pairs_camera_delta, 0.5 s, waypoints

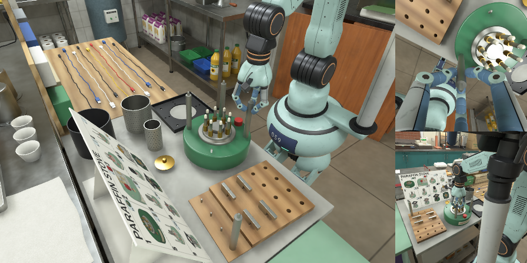R 159 -74 770, 0 76 65, -56 -54 64, 17, tips 0 -17 146, 15 8 145, -14 8 145. Base. Camera 627, 0 -77 -64

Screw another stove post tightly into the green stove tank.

position x=+0 y=+0 z=+0 rotation rx=-0.3 ry=-52.9 rz=-44.3 grip=-2 thumb thumb_x=+0 thumb_y=+0 thumb_z=+0 index index_x=-1 index_y=-1 index_z=-1 middle middle_x=+1 middle_y=-1 middle_z=+0 | base forward=+0 left=+0 turn_left=+0.0
